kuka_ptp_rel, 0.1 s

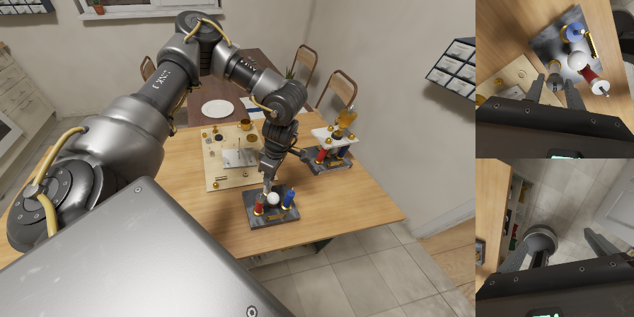R joints 127 40 -129 101 -72 25 145, 528 -352 265, 0 0 -100, 0 -100 0, 110. L joints 105 30 -116 117 -68 3 -87, 463 211 132, 0 0 -100, -99 -13 0, 40. Torso joints 763. Base. Head 41 48. Camera 110 52 637, 51 44 -74, 65 -76 0

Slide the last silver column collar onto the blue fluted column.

L: PTP_REL {A1 0.43, A2 0.04, A3 0.22, A4 0.19, A5 -0.23, A6 0.45, A7 0.18}
L: GRIP(46.0)
